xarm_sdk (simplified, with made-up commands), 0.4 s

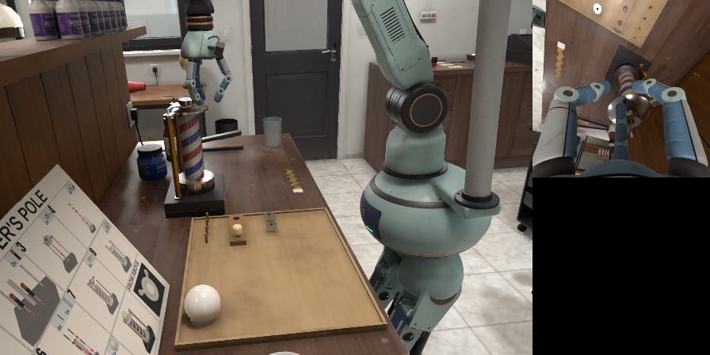R 507 3 300, 0 0 -100, 100 -5 0, 36, tips 0 -26 146, 23 13 146, -23 13 146. Base. Camera 454 982 494, -8 -92 -39, -99 10 -3
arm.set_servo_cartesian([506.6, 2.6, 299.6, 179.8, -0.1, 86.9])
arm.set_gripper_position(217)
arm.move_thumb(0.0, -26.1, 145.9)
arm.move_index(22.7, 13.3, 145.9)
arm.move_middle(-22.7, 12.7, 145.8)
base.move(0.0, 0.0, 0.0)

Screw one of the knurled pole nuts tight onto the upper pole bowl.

arm.set_servo_cartesian([453.3, 60.6, 232.7, 179.6, -0.4, 103.9])
arm.set_gripper_position(212)
arm.move_thumb(0.0, -25.5, 146.6)
arm.move_index(22.4, 12.9, 146.4)
arm.move_middle(-22.6, 12.5, 146.2)
